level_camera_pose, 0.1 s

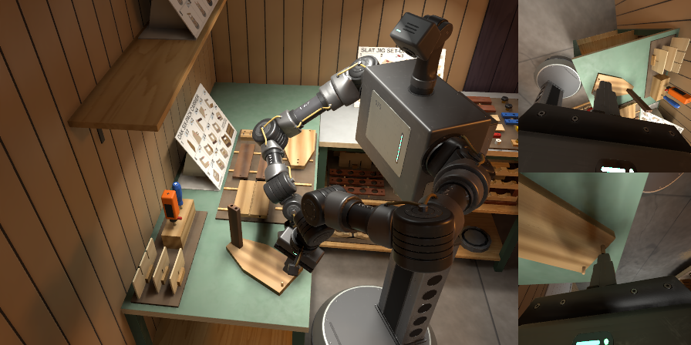R 89 1210 949, 5 92 -38, 99 1 15, 0. L 47 953 739, -26 95 17, -80 -31 52, 0. Base. Camera 1264, -2 65 76, 100 3 0
R522803487505592462599501515000 L512738435474595517420469552000 B500500500

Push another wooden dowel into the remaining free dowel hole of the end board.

R522807487505593463599501515000 L511738434474595517420469552000
